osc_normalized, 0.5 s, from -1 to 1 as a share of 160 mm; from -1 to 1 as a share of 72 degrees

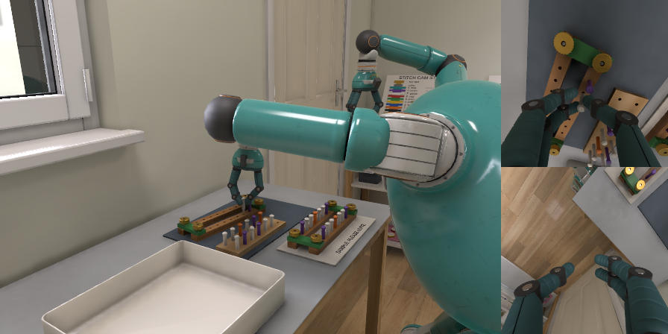R 349 -348 252, -1 0 -100, 68 74 -1, 29, tips 0 -24 145, 12 23 147, -12 23 147. L 544 49 64, 3 10 -99, -97 -23 -6, 3, tips 0 6 145, 12 -17 147, -12 -12 147. Base. Camera -55 900 445, 54 -80 -27, -83 -56 -2

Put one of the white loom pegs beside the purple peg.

[0.000, 0.000, 0.000, 0.000, 0.000, 0.000, 0.53, 0.000, 0.000, 0.000, 0.000, 0.000, 0.000, 0.000, 0.000, 0.000, 0.003, -0.002, -0.018, 0.000, 0.000, 0.000, 1.00, 0.000, 0.000, 0.000, 0.000, 0.000, 0.000, 0.000, 0.000, 0.000, 0.000, 0.000, 0.000]
